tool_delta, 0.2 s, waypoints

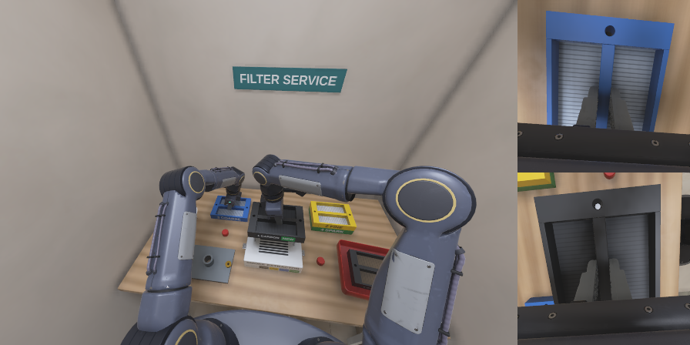R 73 522 359, 21 98 -3, -12 0 -99, 13. L -151 728 578, -21 98 2, 12 0 99, 13. Base. Camera 1539, 0 65 76, 100 0 0

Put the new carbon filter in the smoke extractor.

R498500506500500500493 L500500499500499500494 B500500500
